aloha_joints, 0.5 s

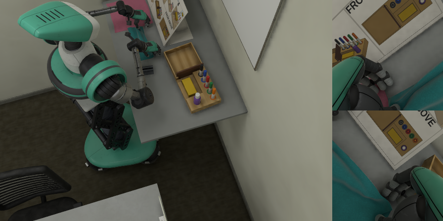R joints 25 11 -64 93 -7 -80 67, 408 46 19, 0 -1 -100, 100 -4 0, 33, tips 15 23 124, 21 71 125, 4 71 125, -13 71 122, -28 73 109. L joints 14 40 -28 93 42 -51 1, 488 240 20, -1 0 -100, -93 37 1, 34, tips 15 -23 124, 21 -71 125, 4 -71 126, -12 -71 121, -28 -73 109. Torso joints 448. Base. Camera -180 -951 1761, 22 34 -92, 78 -62 -4
[0.236, 0.706, -0.484, 1.618, 0.725, -0.882, 0.017, 0.35, 0.015, -0.023, 0.124, 0.021, -0.071, 0.125, 0.004, -0.071, 0.126, -0.012, -0.071, 0.121, -0.028, -0.073, 0.109, 0.432, 0.190, -1.113, 1.627, -0.122, -1.397, 1.163, 0.34, 0.015, 0.023, 0.124, 0.021, 0.071, 0.125, 0.004, 0.071, 0.125, -0.013, 0.071, 0.122, -0.028, 0.073, 0.109, 0.448, 0.000, 0.000, 0.000]

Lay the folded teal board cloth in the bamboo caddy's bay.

[0.268, 0.684, -0.495, 1.589, 0.722, -0.890, 0.009, 0.34, 0.015, -0.023, 0.125, 0.021, -0.071, 0.125, 0.004, -0.071, 0.126, -0.012, -0.071, 0.121, -0.028, -0.072, 0.109, 0.445, 0.191, -1.100, 1.613, -0.107, -1.385, 1.149, 0.33, 0.015, 0.023, 0.124, 0.021, 0.070, 0.125, 0.004, 0.071, 0.125, -0.013, 0.071, 0.122, -0.028, 0.072, 0.109, 0.448, 0.000, 0.000, 0.000]
